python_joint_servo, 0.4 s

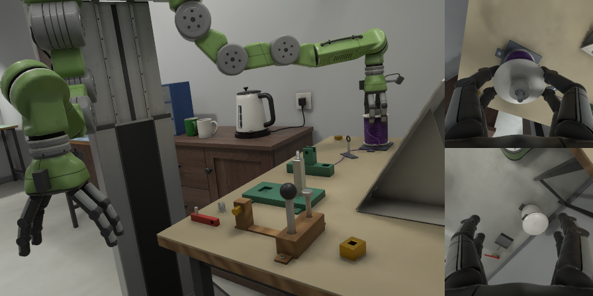R joints 17 -21 74 56 125 141 52, 461 -314 80, 0 0 -100, 57 82 0, 126, tips 18 -74 147, 18 74 147, -18 74 147, -18 -74 147. L joints 60 39 42 14 39 -116 111, 378 704 105, 0 0 -100, 66 -75 0, 61, tips 19 40 146, 18 -37 147, -18 -36 146, -18 39 146. Torso joints 705. Base. Camera 1053 -365 322, -82 52 -22, 55 82 -12
right.servo_j([0.304, -0.363, 1.294, 0.984, 2.186, 2.466, 0.913])
right.gripper.move(0.126)
right.move_thumb(0.018, -0.074, 0.147)
right.move_index(0.018, 0.074, 0.147)
right.move_middle(-0.018, 0.074, 0.147)
right.move_ring(-0.018, -0.074, 0.147)
left.servo_j([1.040, 0.687, 0.726, 0.237, 0.674, -2.023, 1.929])
left.gripper.move(0.061)
left.move_thumb(0.019, 0.040, 0.146)
left.move_index(0.018, -0.037, 0.147)
left.move_middle(-0.018, -0.036, 0.146)
left.move_ring(-0.018, 0.039, 0.146)
torso.move(0.705)
base.move(0.000, 0.000, 0.000)

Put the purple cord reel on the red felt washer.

right.servo_j([0.304, -0.365, 1.304, 0.981, 2.180, 2.475, 0.906])
left.servo_j([1.041, 0.683, 0.727, 0.253, 0.684, -2.040, 1.938])
left.gripper.move(0.067)
left.move_thumb(0.018, 0.044, 0.146)
left.move_index(0.018, -0.040, 0.147)
left.move_middle(-0.018, -0.040, 0.147)
left.move_ring(-0.018, 0.042, 0.147)
torso.move(0.702)
